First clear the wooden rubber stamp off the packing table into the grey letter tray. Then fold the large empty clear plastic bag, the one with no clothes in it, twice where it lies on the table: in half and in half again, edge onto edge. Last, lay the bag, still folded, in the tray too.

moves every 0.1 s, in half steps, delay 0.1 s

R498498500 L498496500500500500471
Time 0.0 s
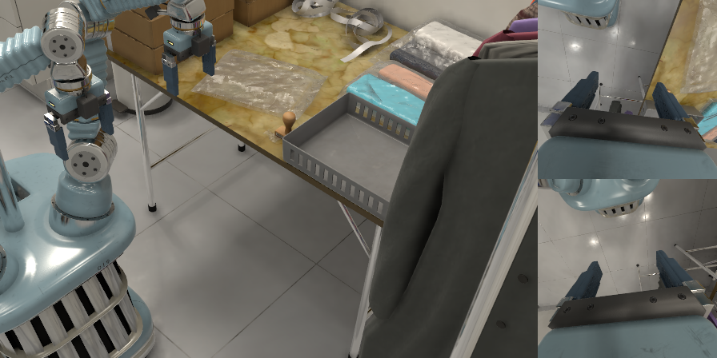C543 R418700492500600500567500574094e351683480 L464700544500600500567500574094e404682577

L524506507498496496500
L567520520496490488500
L601530529493484482500
L611532533491482480500
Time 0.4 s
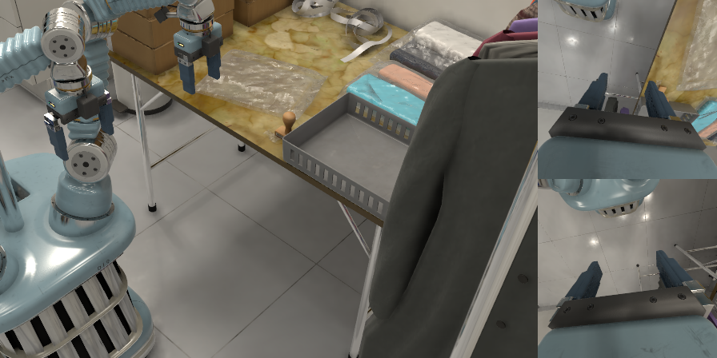C543 R418700492500600500567500574094e351683480 L475704547506600498563498578065e407682578

R496496500 L611532533491482480500
L611532533491484478500
L613534533491482478500
L613534533491482478500
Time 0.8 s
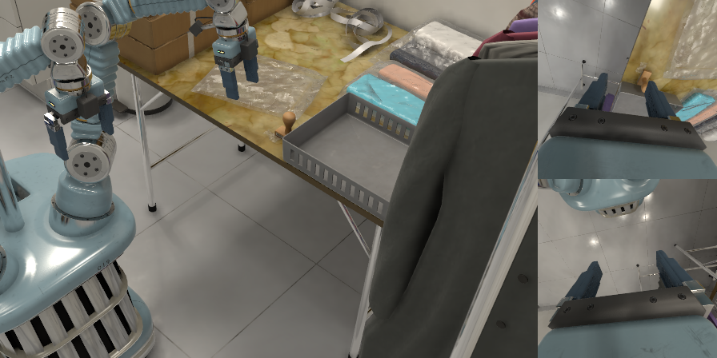C543 R418700492500600500567500574094e351683480 L497711554519598493553496585065e415684578

L603546527493484480500
L589562517496488484500
L558556508
L528530505498498496500
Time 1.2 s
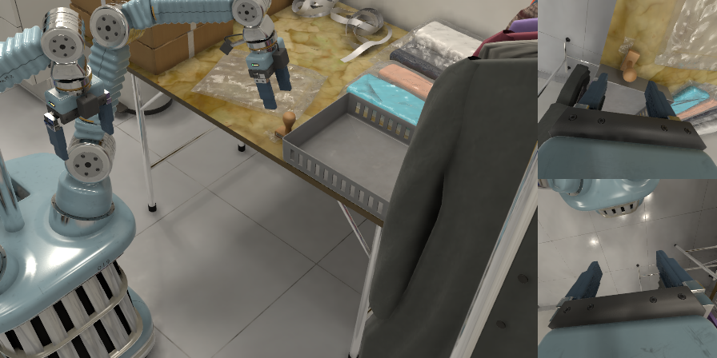C543 R418700492500600500567500574094e351683480 L514721558528596492545494589065e421685579

hold
L498494500
hold
hold
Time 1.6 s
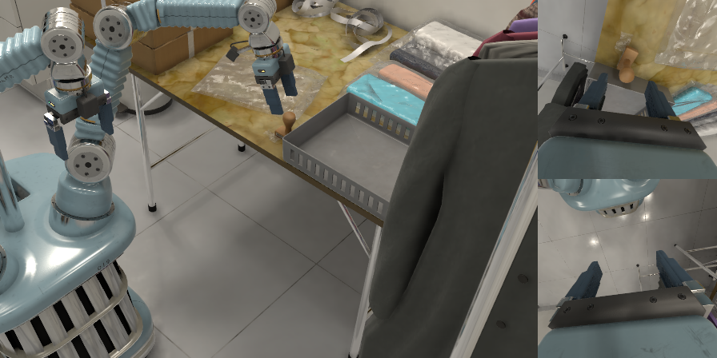C543 R418700492500600500567500574094e351683480 L516723558529595491545494589065e423686579

hold
L496494500
L496492500
hold
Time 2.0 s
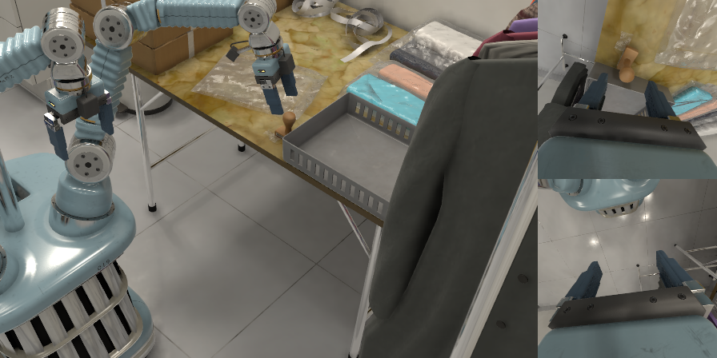C543 R418700492500600500567500574094e351683480 L516723558529595491545494589065e422686579

hold
hold
hold
hold
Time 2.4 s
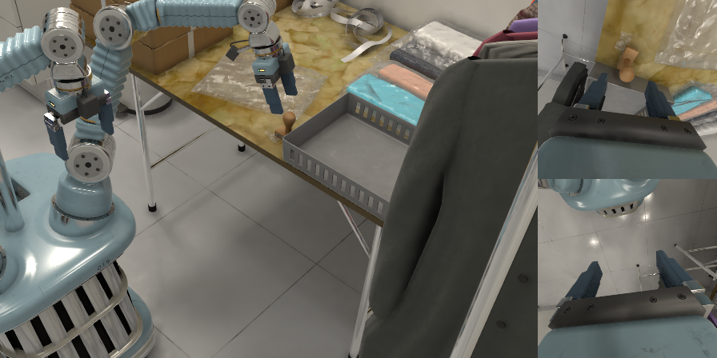C543 R418700492500600500567500574094e351683480 L516723558529595491545494589065e422686579

hold
hold
hold
hold
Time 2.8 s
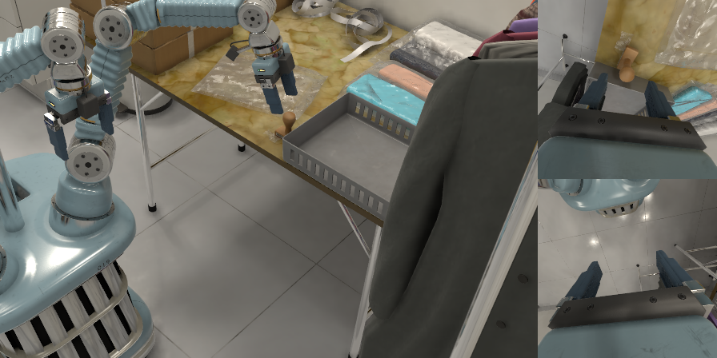C543 R418700492500600500567500574094e351683480 L516723558529595491545494589065e422686579

hold
hold
hold
hold
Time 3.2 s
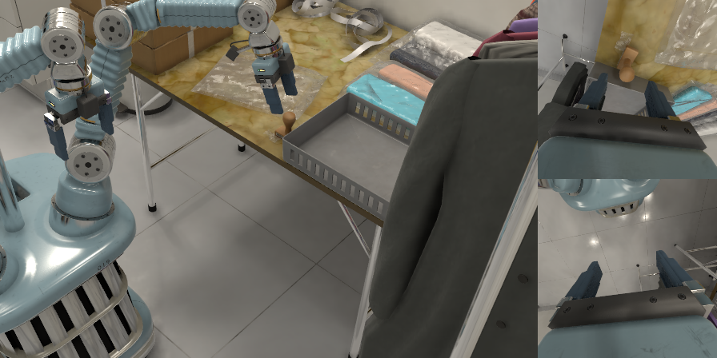C543 R418700492500600500567500574094e351683480 L516723558529595491545494589065e422686579

L504522496500500500490
L512546494
L518560493
L516554494
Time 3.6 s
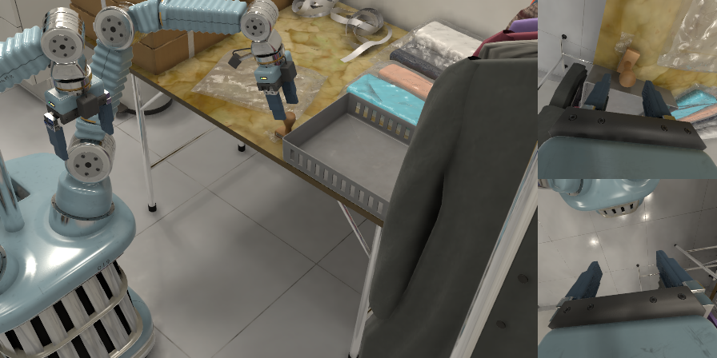C543 R418700492500600500567500574094e351683480 L518729557529595491545494589055e423686579

L514548494
L510540496
L506522498
hold
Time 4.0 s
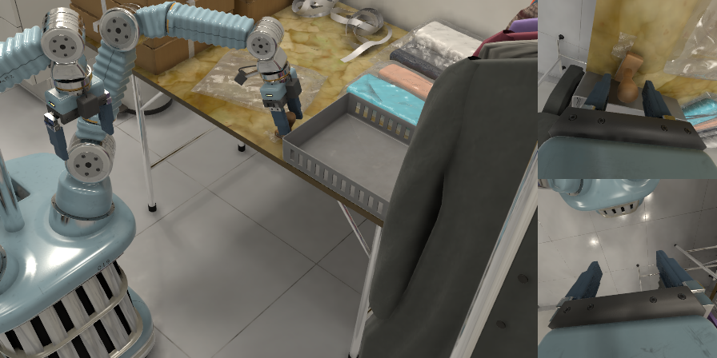C543 R418700492500600500567500574094e351683480 L521738556529595491545494589055e425687579

hold
L498496500500500498460
L498496500500500498460
L496496500500500500460
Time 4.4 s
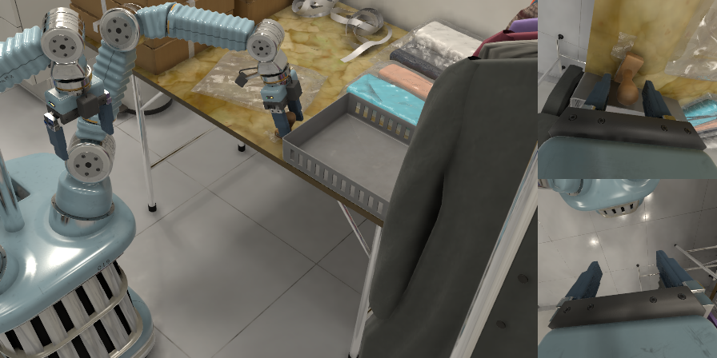C543 R418700492500600500567500574094e351683480 L521739556530595491545494589041e425687579

L496496500500500500460
hold
hold
L498490500
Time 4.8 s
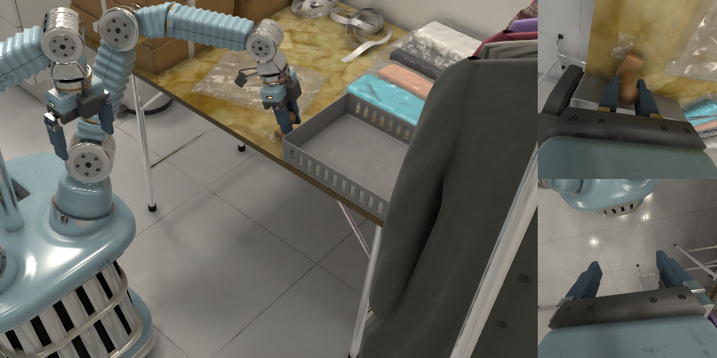C543 R418700492500600500567500574094e351683480 L521739556530595491545494589030e425687579

L498458500
L496420500
L494398502
L494400502
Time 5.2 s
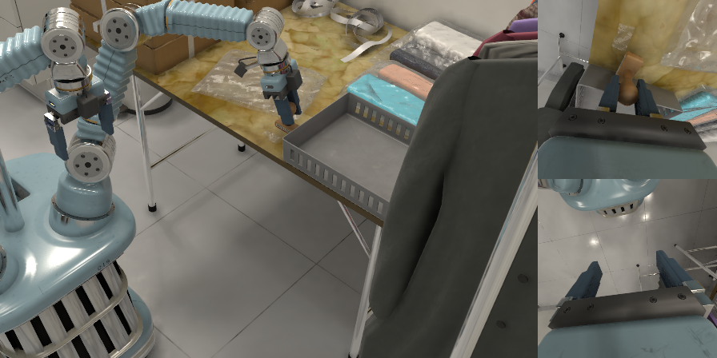C543 R418700492500600500567500574094e351683480 L520730556530595491545494589030e426687579

L496432502
hold
hold
hold
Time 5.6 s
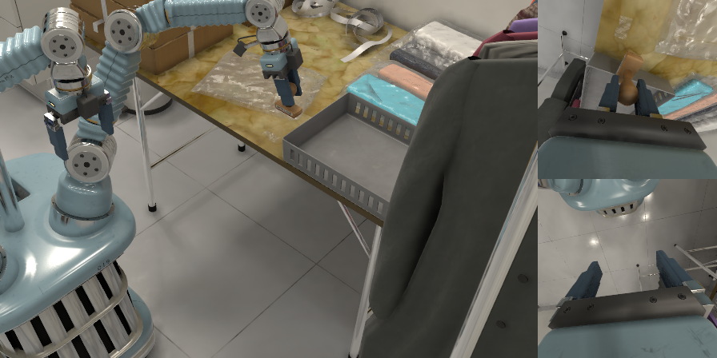C543 R418700492500600500567500574094e351683480 L520719557530595491545494589030e428688578

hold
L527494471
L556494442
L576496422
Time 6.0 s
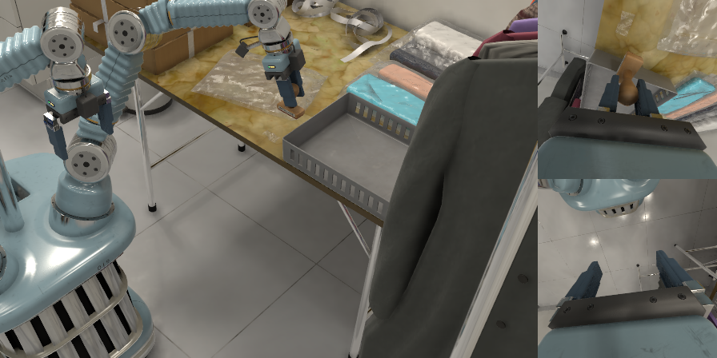C543 R418700492500600500567500574094e351683480 L525718552529595491545494589030e436691576

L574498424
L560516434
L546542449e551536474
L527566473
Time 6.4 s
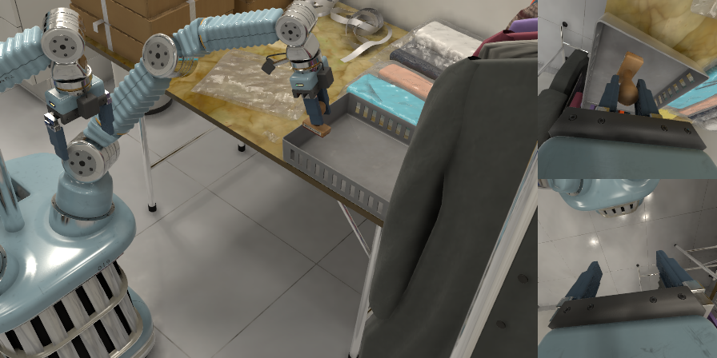C543 R418700492500600500567500574094e351683480 L537721540529595492545494589029e450699568

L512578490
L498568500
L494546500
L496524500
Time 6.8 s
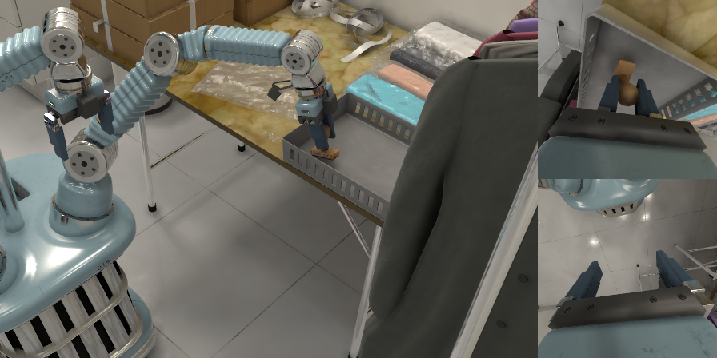C543 R418700492500600500567500574094e351683480 L539735538530595491545494589029e450699571

L498508500500500500523
L498504500
hold
hold
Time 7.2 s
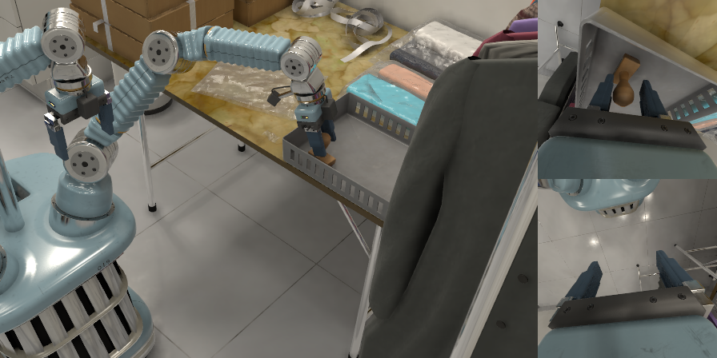C543 R418700492500600500567500574094e351683480 L539738538530595491545494589052e449699572

hold
hold
R521514523510512494500 L486456504
R543530549520524489500 L472418511500500500540
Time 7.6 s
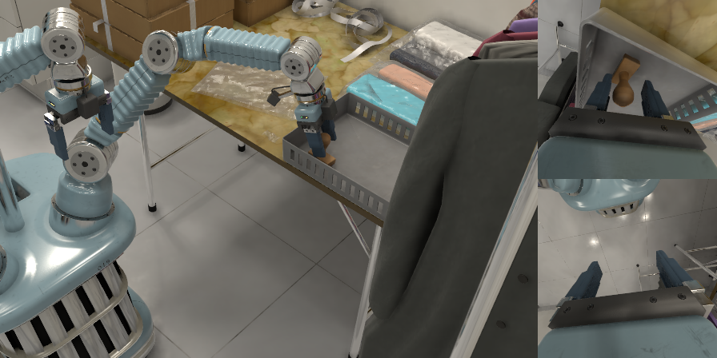C543 R418700492500600500567500574094e351683480 L539738538530595491545494589052e449699572

R556540564524532487500 L459402529500498502540
R558540564526532487500 L453422549500496506540
R558538564526532487500 L450458574502496508528
R558538564526532485500 L451486590502496510500
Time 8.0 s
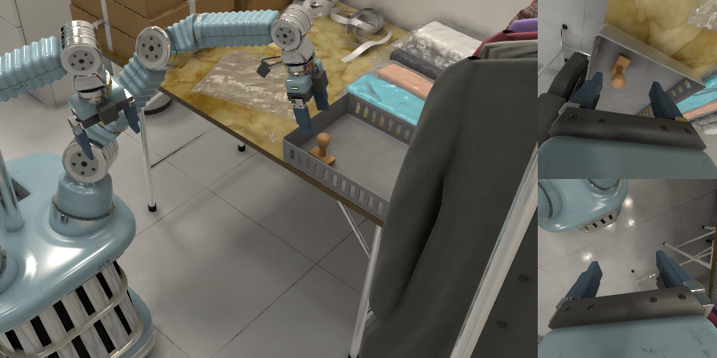C543 R430708504509598515580484557094e352683481 L532722544528596492544495590088e446696572

R554538562526532485500 L451504600504496512500
R552538560526532485500 L449508604502494514500
R550536559528530487500 L449508602502494512500
R546536559528530487500 L451506602502494512500
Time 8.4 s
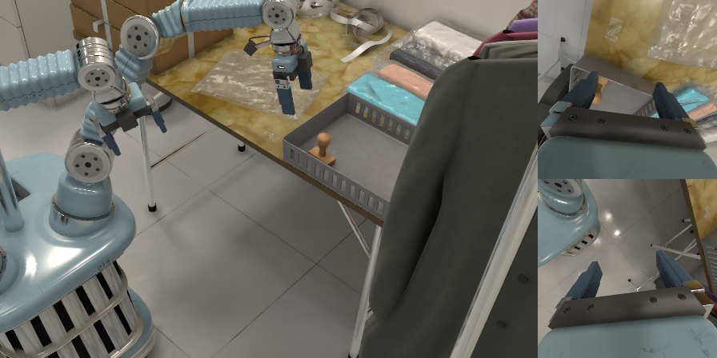C543 R441716516522594527588469535094e353683482 L522723564520598494541497591094e437692578

R540536557530530491500 L451506600504494512500
R536536557532528493500 L451508600504494514500
R532536555534526495500 L451508600504494512500
R530536553534524495500 L451508600502496512500
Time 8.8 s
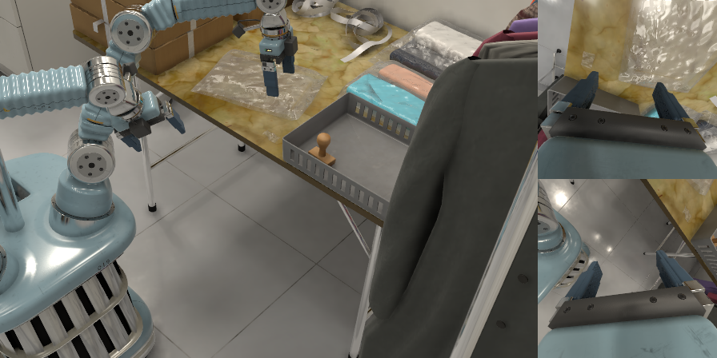C543 R449724527533586540591460510094e352683482 L513725583512599497538498592094e429689581

R525536549534526495500 L449506602502494512500
R523534547534526495500 L451508602504494512500
R517534547536526495500 L451508600504494512500
R513532544534524497500 L453506593504496512500
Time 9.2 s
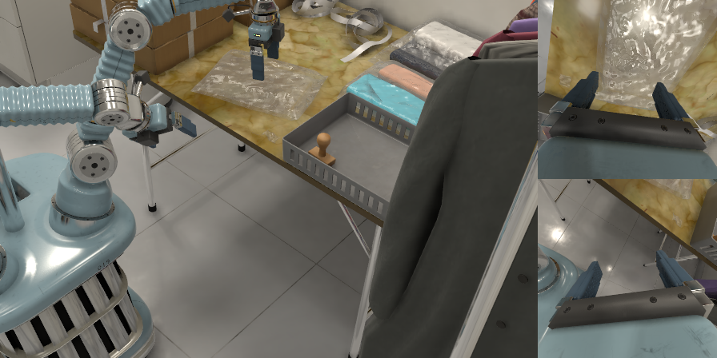C543 R454732537543574551590458485094e353683482 L504727603505600499535499594094e426688583

R507520528522516497500 L470502561502496508500
L487500526
L496498502
hold
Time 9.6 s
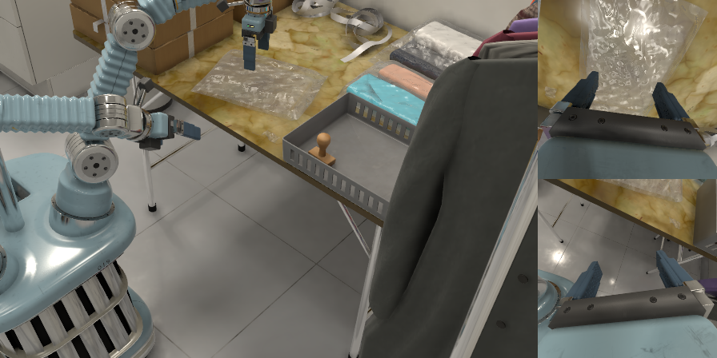C543 R456736541549567556587460472094e353683481 L499728614500600500533500595094e427689585

R498498500
hold
hold
R496496500
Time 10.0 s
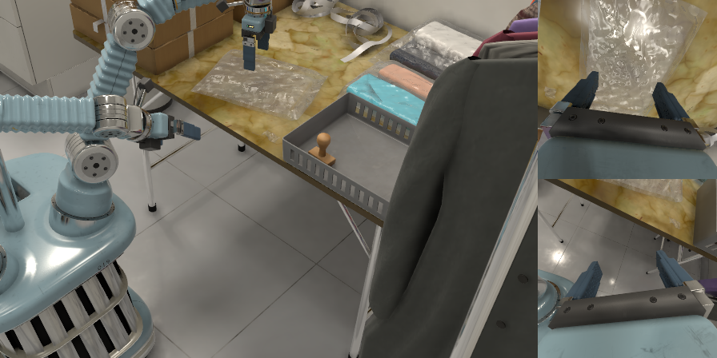C543 R456736541549567556587459472094e353683481 L499728614500600500533500595094e426689585

hold
hold
hold
hold
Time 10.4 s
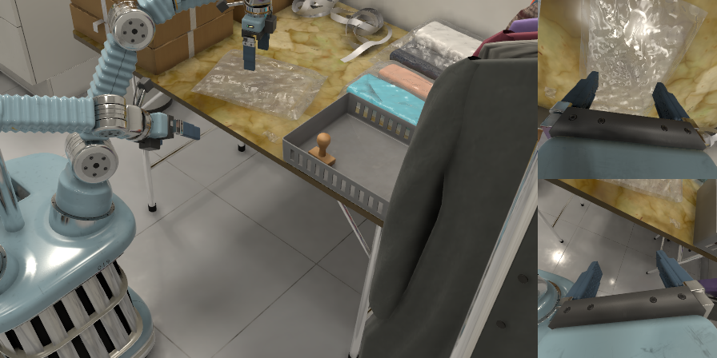C543 R456736541549567556587459472094e352683481 L499728614500600500533500595094e426689585

R500510516514508500500 L498530502
R503524532528514499500 L498562502
R503534542536518501500 L496574502
R499532540538516503500 L496560500500502500500
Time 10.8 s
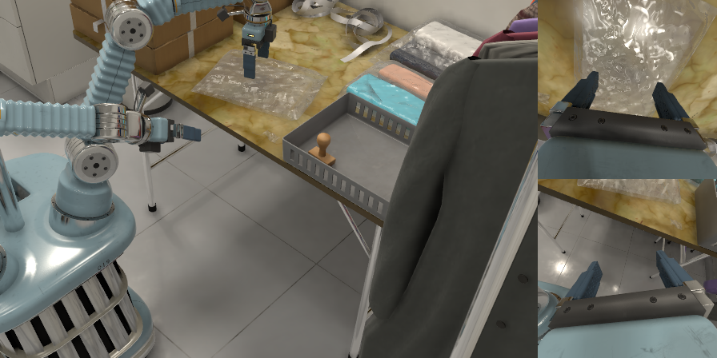C543 R456739545553560560585463462094e353684480 L499737614500600500533500595094e425688585

R495530536536514503500 L498546500
R495528530532512501500e550528434 L498538500
R491524524528508503500e550532434 L498528500500506500500
R489518518522506503500e527516475 L498514500500522500500
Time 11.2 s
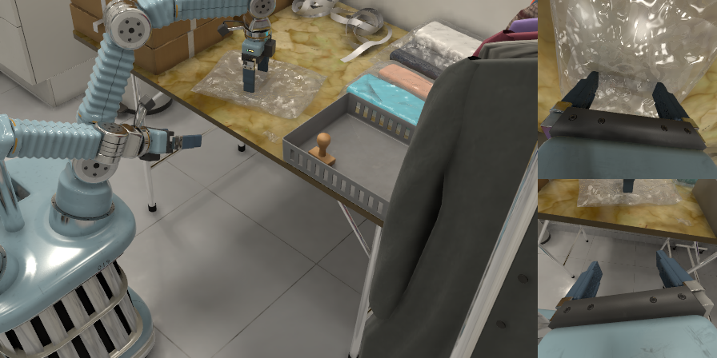C543 R456746553558545568581477446094e363689468 L499747614500600500535500594094e424688584

R490510516518506501500e503498518 L498502500500536500500
R496506516516506500500e493490542 L498500502500544500500
R498508512516506500500e495492542 L498500500500546500500
R498510514518506501500e499494542 L498500500500554500500
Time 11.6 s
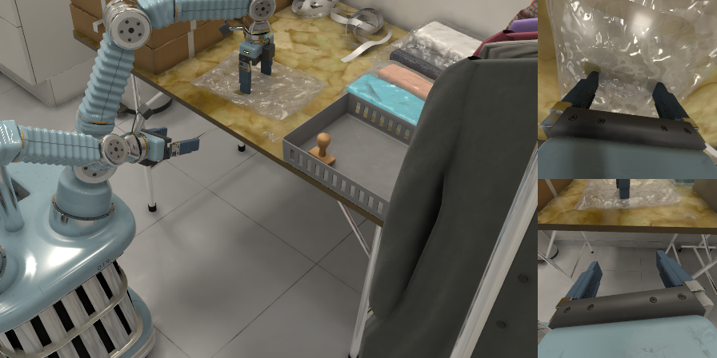C543 R455748555560538570580484442094e363688471 L499747614500600500555500584094e424688585

R499512522526510501500 L498500500500578500500
R505516534534512501500 L498500500500602500500
R517520549534510497500 L498500500500614500500
R532518565528506493500 L498500500500616500500
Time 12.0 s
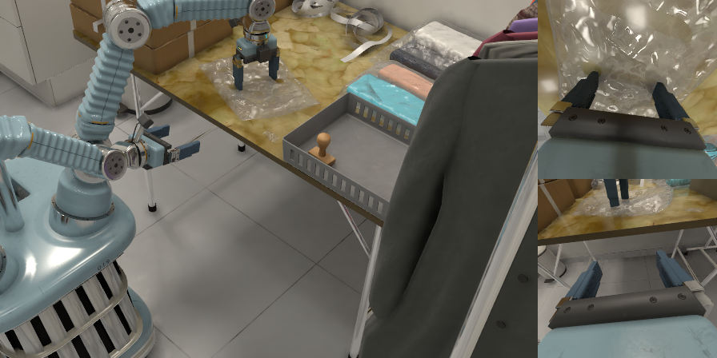C543 R456752561564526573576496435094e365688480 L499747614500600500590500543094e424688584

R552510580524504487500 L500500500500620500500
R560498576518502485500 L498500500500618500500
R541494549512500490500 L498500500500618500500
L490500490496604502500
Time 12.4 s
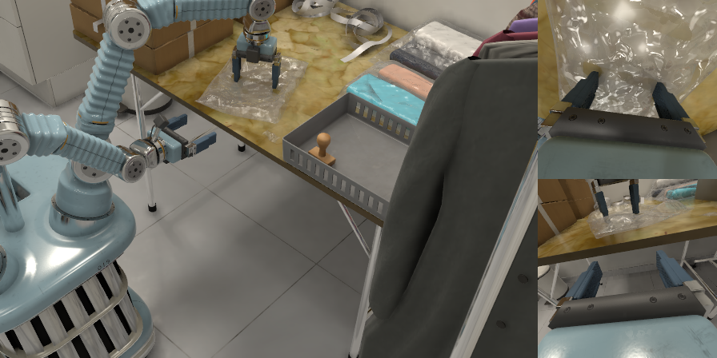C543 R466754575567510574574500433094e377695493 L499747614500600500594500466094e424688584

R498494502 L469498463488566508500
L448498438480526515500
L436496422477506521500
L434496420477500523500
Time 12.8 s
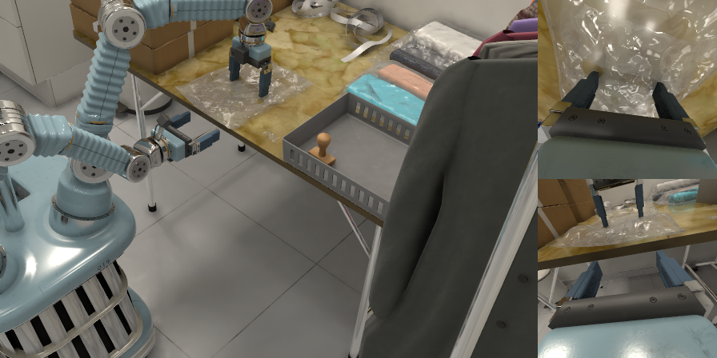C543 R467754576567508574574500433094e379697494 L492747606493600493574500433094e422687583

L434496420477500523500e479490483
R498488500 L442496428479500519500
R496460496 L461496455484500512500
R494432494
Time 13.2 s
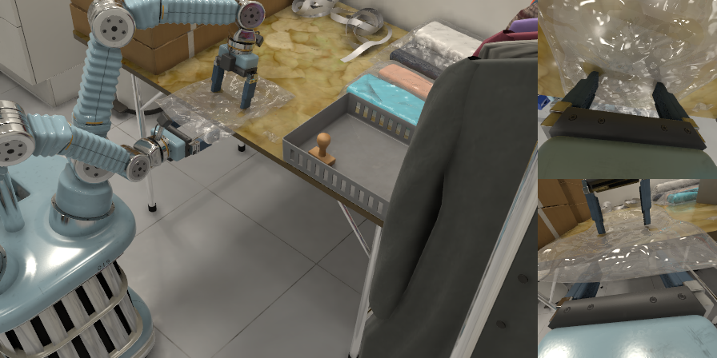C543 R467753576567509574574500433094e379697494 L481746592481596479574500433094e417685580

R498416498498502502500
R504420508496500504500
R515424520494500504500
R525432527492500506500
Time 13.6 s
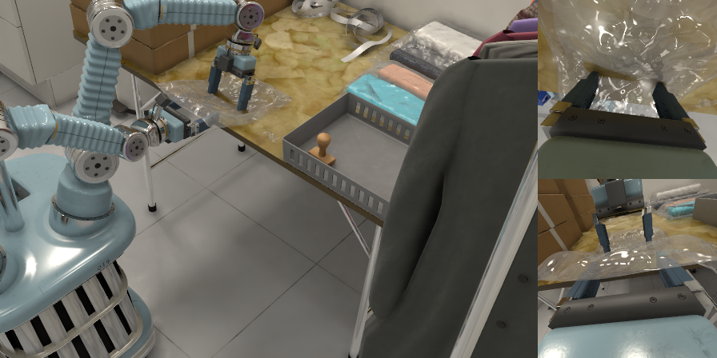C543 R467738576566511574574500433094e373692491 L480746591480595477574500433094e416685580

R531440539492500506500
R527458531494500506500
R496492496
R469514465 L500486498500500500500
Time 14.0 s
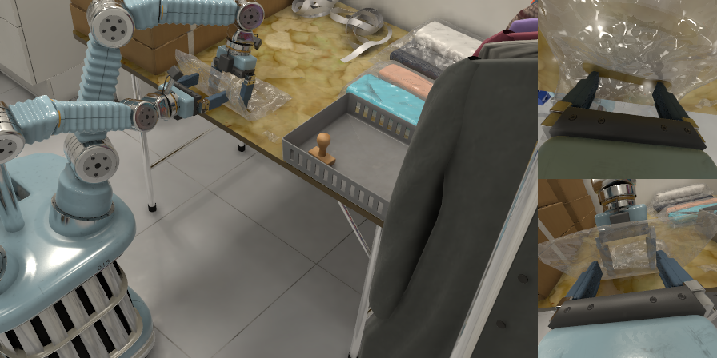C543 R473729583566517573574500433094e375694491 L480746591479595477574500433094e416685580

R467516467 L502446502502500498500
L510412514504500496500
R496500500 L529412535508500494500
L550440557510500492500
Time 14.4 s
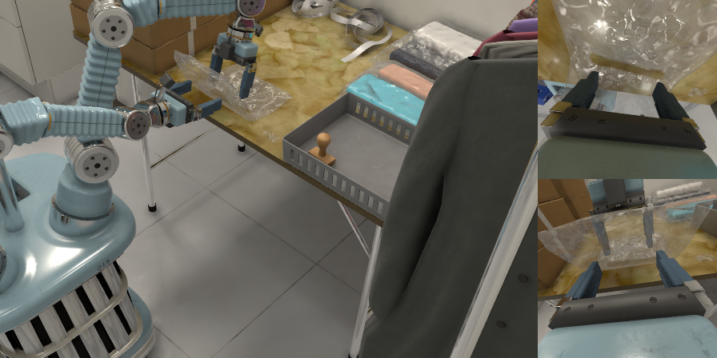C543 R468731578566517573574500433094e371691488 L482735593481596479574500433094e417685580

L566472576510500492500
L570500580508500492500
L560530570502500498500
L544554551496500504500
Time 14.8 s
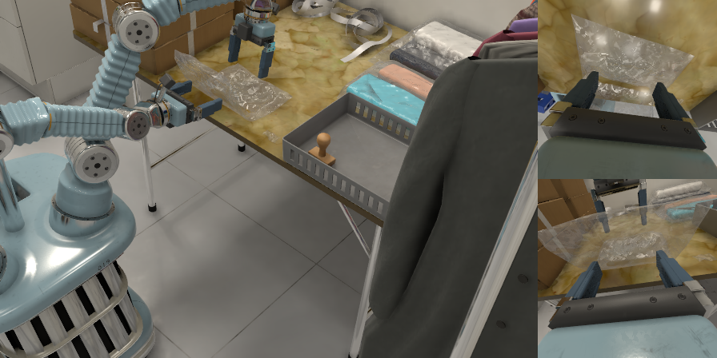C543 R468732578566517573574500433094e371691488 L496733608486598484574500433094e432692588

L523576527488500512500
L506576510484500514500
L498550502
hold
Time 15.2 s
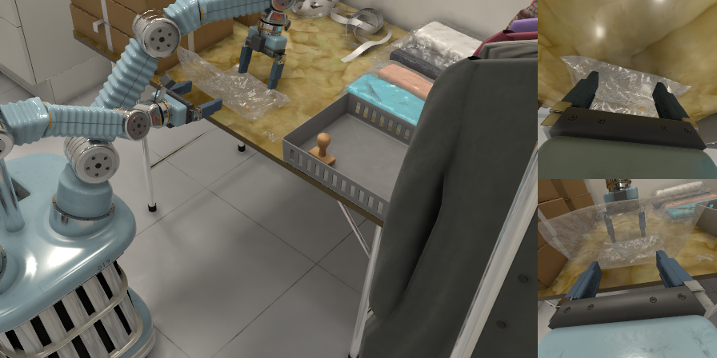C543 R468732578566517573574500433094e371691488 L499745612478595476574501433094e439698591

hold
L498500500500500500500
hold
hold
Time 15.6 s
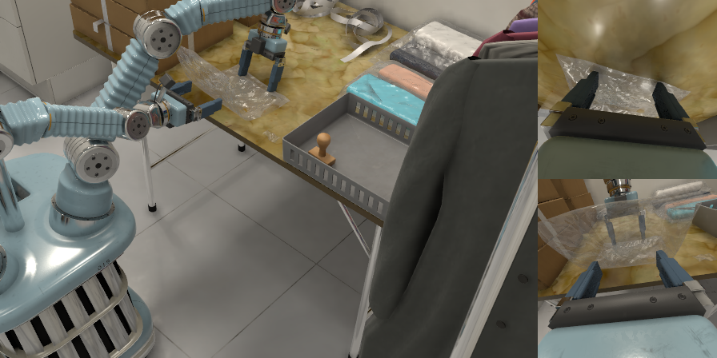C543 R468732578566517573574500433094e371691488 L499746612478595476574500433094e440698592

hold
R500496504498500500500
R511488524496504502500
R523478547494506504500
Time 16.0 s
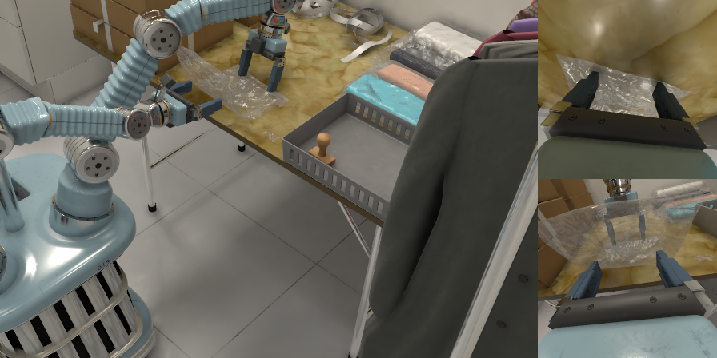C543 R469731578566518573574500433094e371691488 L499746612478595476574500433094e440699592

R532476561492508506500
R536480563492508508500
R540494563488506512500
R544508559484504514500
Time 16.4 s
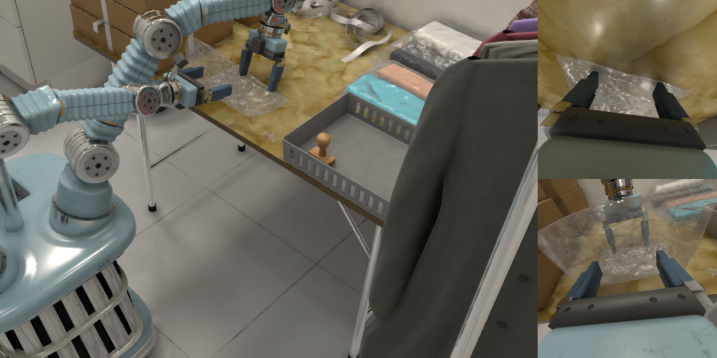C543 R475728590568525569571500429094e375694497 L499746612478595476574500433094e440699592

R550520551482502517500
R547524547484500516500 L500496502502500498500
R533524529488500512500 L515480518510500492500
R514522516494500506500 L531462535518500483500
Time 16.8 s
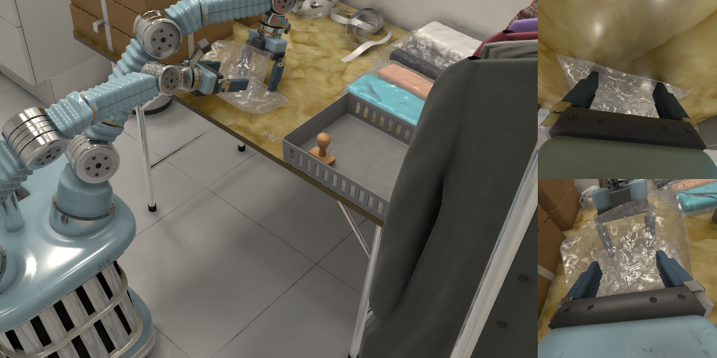C543 R485733600565540564570500429094e389707504 L500746612479595477574500433094e440698592

R504526508496500504500 L537448545523502479500
R502536506494500504500 L537444545525504477500
R502546506494500506500 L527430535523508477500
R502542504496500504500 L513416522521510477500
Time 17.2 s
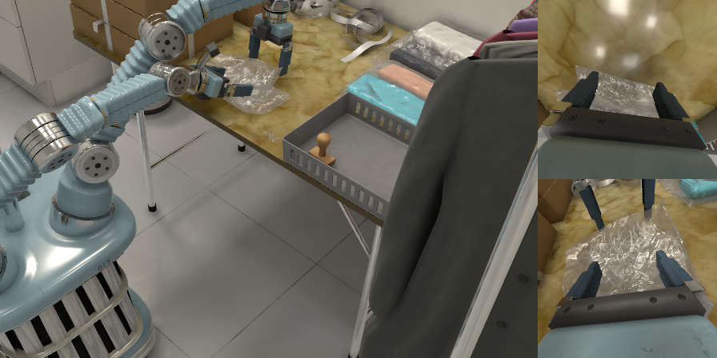C543 R487739602564545562570500429094e393713507 L507737621492599492573500432094e442700592

R500526502 L502436508514508486500
hold
R498506500
hold
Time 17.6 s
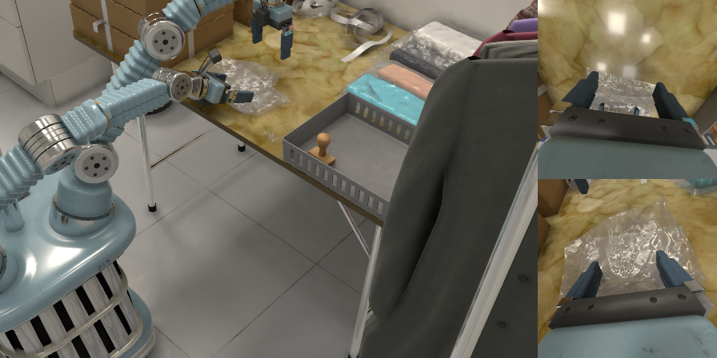C543 R487744602563546562570500429094e394715508 L508727623500600500570500428094e442699591

hold
L498526490494506508500
L497552480486512516500
L493568474481514521500
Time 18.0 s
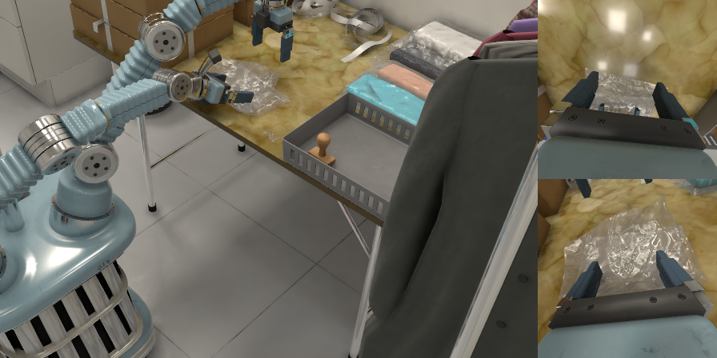C543 R487744602563546562570500429094e394715508 L508730621496600498568501427094e442699591

L485560472479512521500
L471546469479508523500
L463534467481502525500
L463528471485500520500
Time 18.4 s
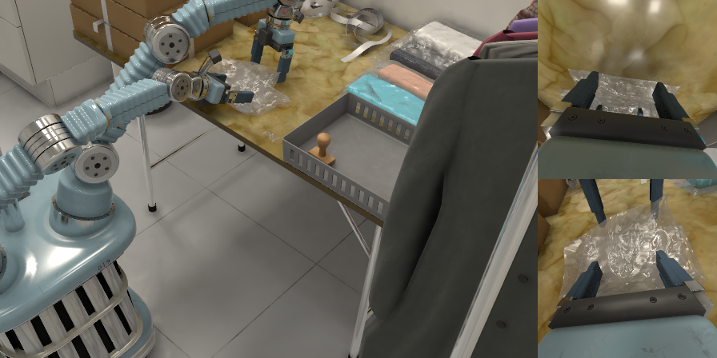C543 R487744602563546562570500429094e394715508 L505742616481597484563500422094e445702593

L471524477488498514500
R504504496498492502500 L486512484492492508500
R510502490498484502500 L498502490496486504500
R516502486500480500500 L506500494500482502500
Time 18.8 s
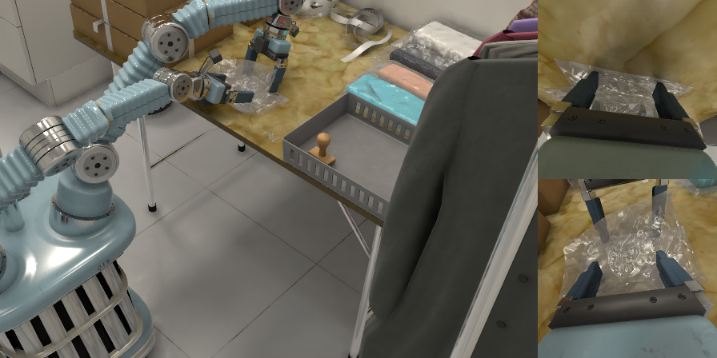C543 R487744602561547564572500431094e395715507 L501746612473593476566500425094e444702593

R516502484500482500500 L506500494500482500500
R516502486500496500500 L504500496500486500500
R512502490500512500500
R508502494500520500500
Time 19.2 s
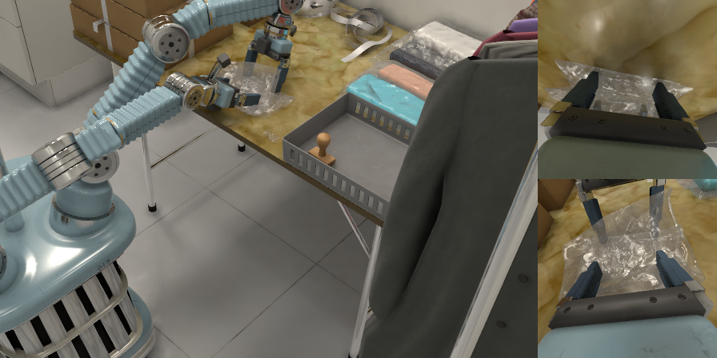C543 R491744599556547568577500436094e401722503 L502746611475593474573500432094e444702593

R508502494500524500500
R508502492498524500500
R506502492498524500500
R506500492
